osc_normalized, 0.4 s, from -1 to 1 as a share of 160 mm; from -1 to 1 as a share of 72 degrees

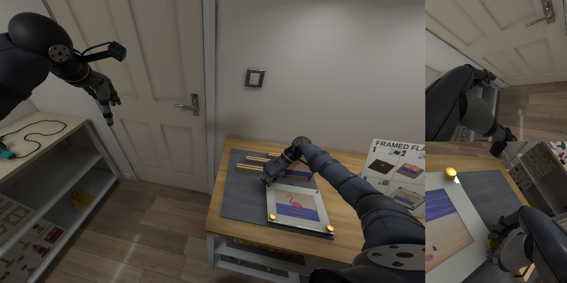R 467 -407 45, 0 0 -100, -4 100 0, 14, tips 14 32 124, 24 61 125, 6 61 125, -10 40 62, -20 39 56. L 610 142 441, 0 0 -100, -100 0 0, 96, tips 15 12 123, 21 -106 124, 4 -106 125, -13 -107 122, -28 -104 102. Base. Camera 131 -24 685, 72 -21 -66, -28 -96 0

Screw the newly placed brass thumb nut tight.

[-0.002, 0.001, -0.001, -0.006, 0.003, -0.601, 1.00, 0.009, 0.026, -0.010, -0.006, -0.007, -0.005, 0.001, -0.014, -0.011, 0.000, 0.000, -0.009, -0.003, 0.005, -0.021, 0.000, 0.000, 0.000, 0.000, 0.000, 0.000, -1.00, 0.000, 0.000, 0.000, 0.000, 0.000, 0.000, 0.000, 0.000, 0.000, 0.000, 0.000, 0.000, 0.000, 0.000, 0.000, 0.000, 0.000, 0.000]
